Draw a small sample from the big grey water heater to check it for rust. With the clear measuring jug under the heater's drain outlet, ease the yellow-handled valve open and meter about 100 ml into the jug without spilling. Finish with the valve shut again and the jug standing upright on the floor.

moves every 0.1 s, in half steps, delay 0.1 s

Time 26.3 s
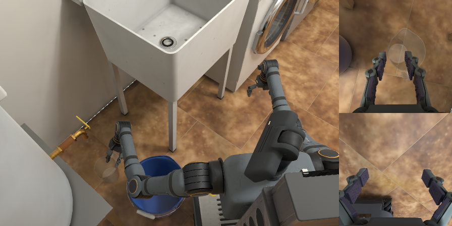C558 R612819478500600500600500508106e619769398 L415838393462585463412480543041e463779337

L496422537518500540500
L496422537518500540500
L496422537518500540503
L498422538518500540500
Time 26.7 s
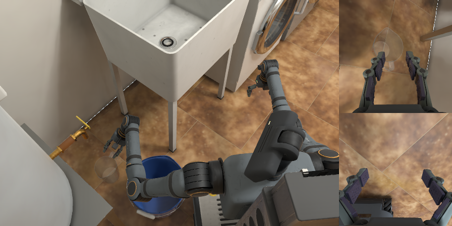C558 R612819478500600500600500508106e619769398 L414824399442577472420454539045e462778335

L498420538518500540500
L498420538517500541500
L498418536517502541500
L500416528518500540500
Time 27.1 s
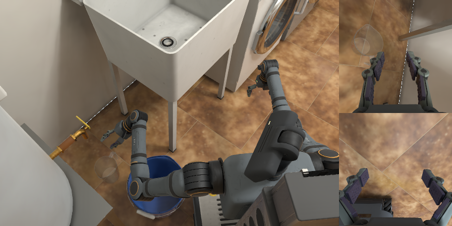C558 R612819478500600500600500508106e619769398 L414812405427565480432434533048e465781337

L501408518519500542503
L501402506519500542503
L502398496519498542500
L502396492519498542500
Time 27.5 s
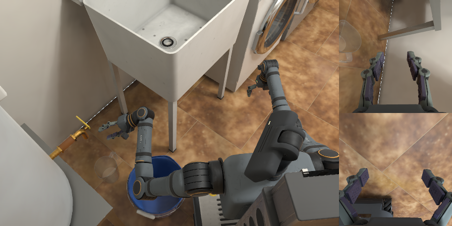C558 R612819478500600500600500508106e619769398 L414794410411544487454415524051e467783337

L504396491520498539500
L504396491518498540500
L504398491518498540500
L503406489516498537500
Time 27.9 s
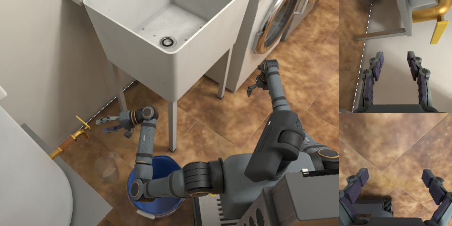C558 R612819478500600500600500508106e619769398 L415776409403523491476404512051e465781335

L504418491516498532500
L502436492512498525500
L501452495509498520500
L501472497
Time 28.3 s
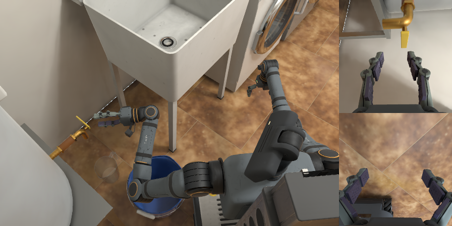C558 R612819478500600500600500508106e619769398 L415761407400504491495400502051e463780335

L501486497
hold
hold
hold
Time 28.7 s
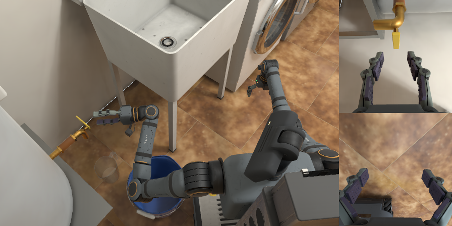C558 R612819478500600500600500508106e619769398 L415758407400500491500400500051e463779335

L485498497500500500497
L468496496
L448496493
L438496492502502499495
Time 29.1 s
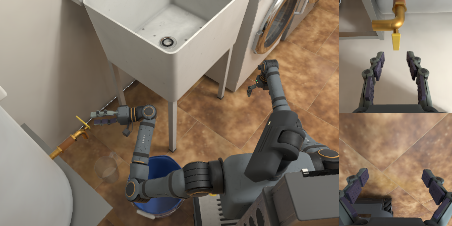C558 R612819478500600500600500508106e619769398 L411758407400499490500400500048e460777334

L435496491
L438494492
L446494494
L453496495500502500497
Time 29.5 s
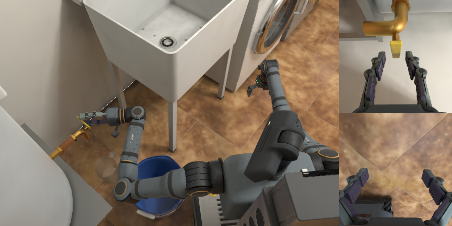C558 R612819478500600500600500508106e619769398 L399758406400500491500400500043e452766330

L465496495
L472496495
hold
hold
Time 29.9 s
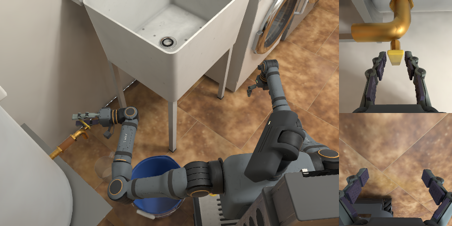C558 R612819478500600500600500508106e619769398 L393758405400499492501400500040e448759328

hold
L501496497500500500471
hold
hold
hold
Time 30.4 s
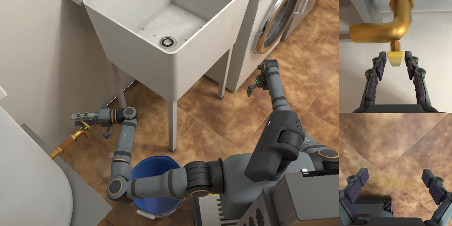C558 R612819478500600500600500508106e619769398 L392758405400500492500400500040e448758328

hold
hold
hold
hold
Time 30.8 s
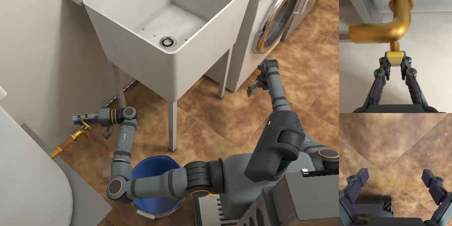C558 R612819478500600500600500508106e619769398 L392758405400500492500400500017e448758328

L502498499502500499494
hold
hold
hold
L502498499500500500500
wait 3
L502494499507500508500
L502488499513500515500
L503482498520500523500
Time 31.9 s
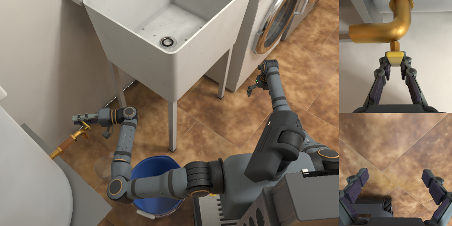C558 R612819478500600500600500508106e619769398 L392758405400499492501400499017e448758328

L503478498523500528500
L504478495523500528500
L504480495522500527500
L504482495517500522500
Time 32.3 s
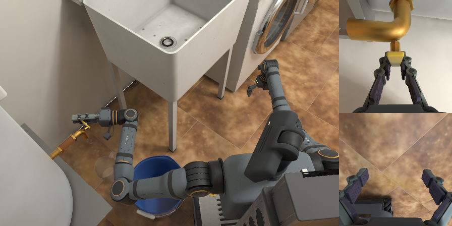C558 R612819478500600500600500508106e619769398 L392755405401488491513401489017e450763329

L505486497513500515500
L503490498508500509500
hold
hold
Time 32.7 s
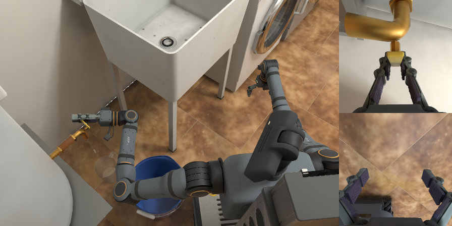C558 R612819478500600500600500508106e619769398 L393753404403477489524405479017e452766329

hold
hold
hold
hold
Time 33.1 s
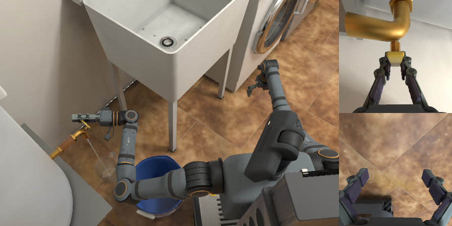C558 R612819478500600500600500508106e619769398 L393753404403477489525406479017e452766329

hold
hold
hold
hold
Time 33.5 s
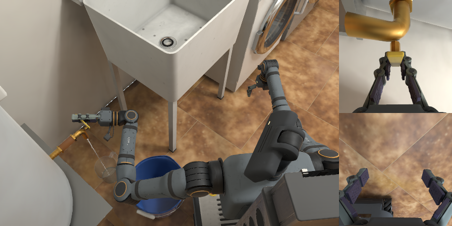C558 R612819478500600500600500508106e619769398 L393753404403477489525406479017e452766329

hold
hold
hold
L502496499501500502500
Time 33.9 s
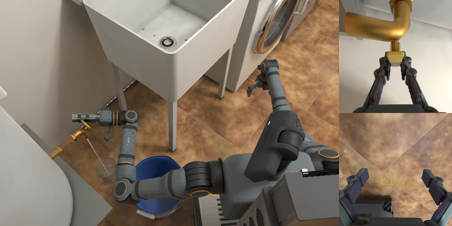C558 R612819478500600500600500508106e619769398 L393753404403477489525406479017e452766329

hold
hold
hold
hold
